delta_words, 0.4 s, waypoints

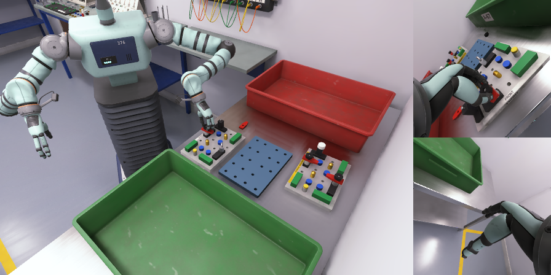R -568 590 630, 0 100 0, 33 0 -94, 81, tips 13 -10 103, 18 89 104, 3 90 105. L -22 707 858, 0 100 0, -68 0 73, 19, tips 14 -24 104, 20 -55 105, 5 -56 105. Base. Camera 783, -2 67 74, 100 3 0

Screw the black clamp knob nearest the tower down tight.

R right 0t500500500 L down 1 away 2 cw 45 tipleft 1 close 16t500477491i498511496m500512495 B500500500
